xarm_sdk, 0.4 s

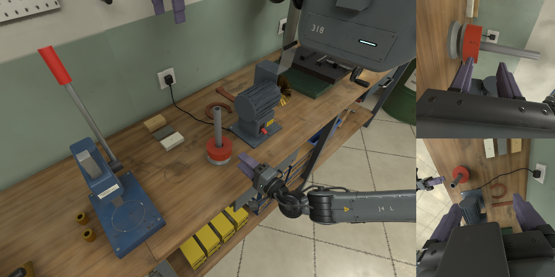R 400 -340 503, 0 0 -100, 0 -100 0, 94. L 370 -63 88, 0 -100 0, 0 0 100, 42. Camera 720 242 695, -40 -56 -73, -77 63 -6
right.set_servo_cartesian([399.5, -339.8, 503.4, -179.9, 0.0, 0.0])
right.set_gripper_position(850)
left.set_servo_cartesian([369.9, -63.3, 88.1, 89.7, -0.1, 0.2])
left.set_gripper_position(379)

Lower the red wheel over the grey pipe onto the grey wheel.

right.set_servo_cartesian([399.5, -339.9, 503.5, -180.0, 0.0, 0.0])
left.set_servo_cartesian([369.5, -49.4, 97.8, 89.6, 0.0, 0.0])
left.set_gripper_position(657)
